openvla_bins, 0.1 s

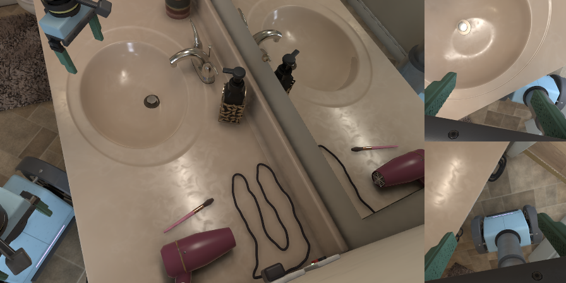R -338 179 562, -7 47 88, -40 79 -46, 110. L -296 -210 732, -3 47 88, -38 81 -44, 102. Camera 813, 7 -47 -88

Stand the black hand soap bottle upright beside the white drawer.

121 135 124 128 128 128 255 131 133 137 127 135 121 235
